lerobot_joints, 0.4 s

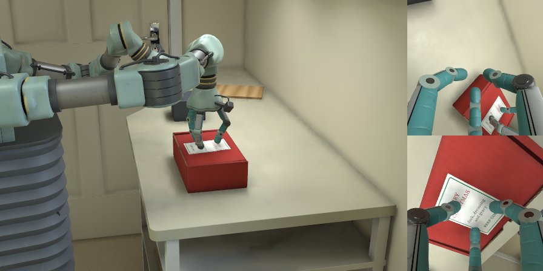R joints 95 19 -93 75 -121 110 29, 584 -99 95, 0 0 -100, -99 16 0, 50, tips 0 -33 146, 28 16 146, -28 16 146. L joints 63 25 -43 117 88 -135 -82, 593 123 169, 69 -11 -72, 71 -11 69, 29, tips 0 22 146, 19 -11 146, -20 -11 147. Torso joints 333. Base. Camera 94 -1368 641, 33 87 -37, 93 -36 0
{"right_j1.pos": 95.4, "right_j2.pos": 19.4, "right_j3.pos": -92.8, "right_j4.pos": 74.5, "right_j5.pos": -120.5, "right_j6.pos": 109.9, "right_j7.pos": 28.8, "right_grip.pos": 35, "right_thumb_x.pos": 0.0, "right_thumb_y.pos": -33.3, "right_thumb_z.pos": 146.3, "right_index_x.pos": 28.4, "right_index_y.pos": 16.4, "right_index_z.pos": 146.0, "right_middle_x.pos": -27.9, "right_middle_y.pos": 16.2, "right_middle_z.pos": 145.8, "left_j1.pos": 63.2, "left_j2.pos": 25.1, "left_j3.pos": -43.0, "left_j4.pos": 117.5, "left_j5.pos": 88.2, "left_j6.pos": -135.0, "left_j7.pos": -81.6, "left_grip.pos": 20, "left_thumb_x.pos": 0.0, "left_thumb_y.pos": 22.5, "left_thumb_z.pos": 146.3, "left_index_x.pos": 19.4, "left_index_y.pos": -11.1, "left_index_z.pos": 146.3, "left_middle_x.pos": -19.8, "left_middle_y.pos": -11.4, "left_middle_z.pos": 146.7, "t1.pos": 333.4, "forward.pos": 0.0, "left.pos": 0.0, "turn_left.pos": 0.0}

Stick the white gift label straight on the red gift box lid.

{"right_j1.pos": 94.3, "right_j2.pos": 21.0, "right_j3.pos": -92.2, "right_j4.pos": 79.9, "right_j5.pos": -121.3, "right_j6.pos": 109.5, "right_j7.pos": 32.8, "right_grip.pos": 37, "right_thumb_x.pos": 0.0, "right_thumb_y.pos": -33.6, "right_thumb_z.pos": 146.5, "right_index_x.pos": 29.5, "right_index_y.pos": 17.1, "right_index_z.pos": 147.3, "right_middle_x.pos": -28.9, "right_middle_y.pos": 16.9, "right_middle_z.pos": 147.1, "left_j1.pos": 63.2, "left_j2.pos": 25.1, "left_j3.pos": -43.1, "left_j4.pos": 117.5, "left_j5.pos": 88.1, "left_j6.pos": -135.1, "left_j7.pos": -81.5, "left_grip.pos": 21, "left_thumb_x.pos": 0.0, "left_thumb_y.pos": 22.5, "left_thumb_z.pos": 146.2, "left_index_x.pos": 19.1, "left_index_y.pos": -10.9, "left_index_z.pos": 146.2, "left_middle_x.pos": -19.8, "left_middle_y.pos": -11.9, "left_middle_z.pos": 146.3, "t1.pos": 333.6, "forward.pos": 0.1, "left.pos": 0.0, "turn_left.pos": 0.0}
